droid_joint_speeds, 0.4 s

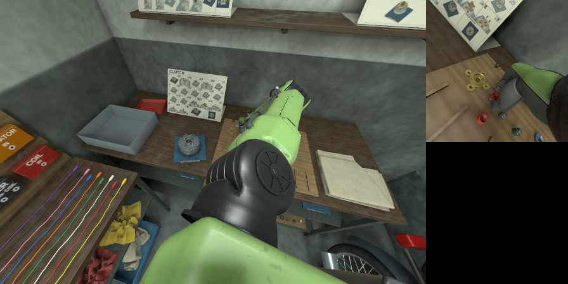R joints -62 77 66 -9 131, 168 -723 32, 0 0 -100, 48 -88 0, 13, tips 15 27 125, 16 66 126, 6 43 74, -10 40 66. Torso joints 829. Base. Head -66 52. Camera 81 -69 727, 25 -56 -79, -91 -41 0

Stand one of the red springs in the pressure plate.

[0.01, 0.00, 0.00, 0.00, -0.01, 1.00, 0.000, 0.004, -0.002, 0.000, -0.010, -0.002, 0.000, 0.000, 0.000, 0.000, 0.000, 0.000, 0.000, 0.000, 0.000, 0.000, 0.00, 0.00]
